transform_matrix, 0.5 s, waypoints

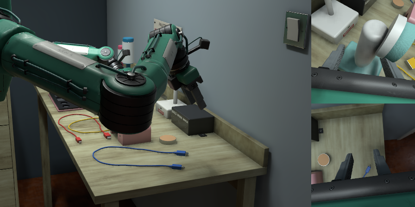R 607 -306 198, 50 0 -86, -1 -100 -1, 42. L 659 225 71, 25 -78 -57, -95 -32 2, 75. Base. Camera -62 -1341 578, 44 85 -30, 89 -46 2
right matrix: 0.864 -0.013 0.503 0.607 -0.015 -1.000 0.001 -0.306 0.503 -0.008 -0.864 0.198; gripper: 0.042
left matrix: 0.197 -0.947 0.255 0.659 -0.538 -0.322 -0.779 0.225 0.820 0.017 -0.572 0.071; gripper: 0.075
base: 0.000 0.000 0.000

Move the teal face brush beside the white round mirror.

right matrix: 0.864 -0.013 0.503 0.607 -0.015 -1.000 0.001 -0.306 0.503 -0.008 -0.865 0.198
left matrix: 0.189 -0.946 0.264 0.659 -0.539 -0.324 -0.777 0.225 0.821 0.005 -0.571 0.071; gripper: 0.027
